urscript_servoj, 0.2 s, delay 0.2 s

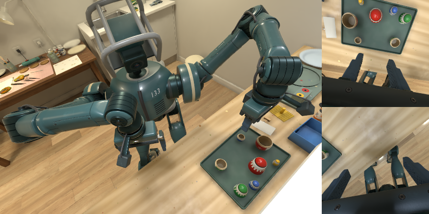R joints 127 15 -89 94 -54 97 -98, 352 1 1048, 0 0 -100, 0 -100 0, 110. L joints 8 131 9 112 -45 90 -130, 322 358 1039, -1 -1 -100, 46 -89 0, 50. Torso joints 251. Base. Camera 573 100 1485, -67 -5 -74, 12 98 -17
servoj([2.2130, 0.2637, -1.5614, 1.6474, -0.9358, 1.6885, -1.7148]) # right
rq_move(0) # right
servoj([0.1409, 2.2902, 0.1638, 1.9490, -0.7799, 1.5759, -2.2739]) # left
rq_move(140) # left
set_torso([0.251])
set_base([0.000, 0.000, 0.0000])

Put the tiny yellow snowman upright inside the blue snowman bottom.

servoj([0.0118, 2.2495, -0.0816, 1.8929, -0.9249, 1.3212, -1.9078]) # left
rq_move(184) # left
set_base([0.000, 0.000, 0.0001])
